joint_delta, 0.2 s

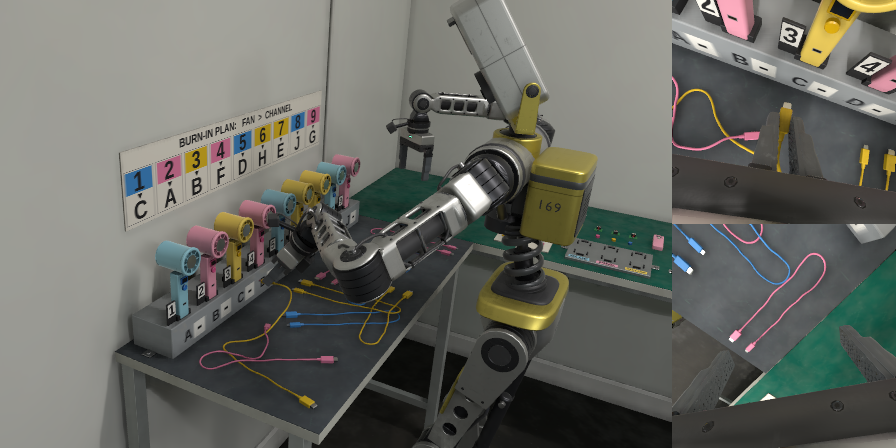R joints 96 73 -93 107 93 -92 -23, 405 -358 226, 0 0 -100, 83 -55 0, 110. L joints 42 61 -60 117 32 -71 67, 480 286 115, 58 10 -81, 17 -99 0, 11. Torso joints 461. Base. Camera -254 1376 808, 43 -82 -39, -87 -49 6

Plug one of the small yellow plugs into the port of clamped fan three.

L513491499462511571424489 B500500500
